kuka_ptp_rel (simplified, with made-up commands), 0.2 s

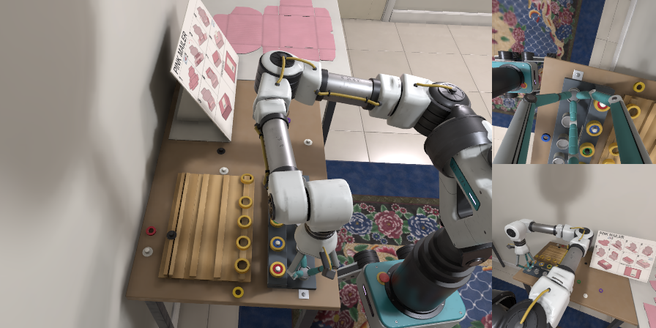R joints 113 20 -89 108 -82 91 -64, 449 49 40, 0 0 -100, 88 -47 0, 12, tips 0 -12 199, 10 7 199, -11 5 199. Torso joints 163. Camera 651 394 907, -10 -61 -79, -99 14 2

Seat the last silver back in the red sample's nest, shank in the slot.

GRIP(24.8)
SET_index({index_x 1.1, index_y 0.0, index_z 0.3})
SET_middle({middle_x -0.5, middle_y 2.0, middle_z 1.6})
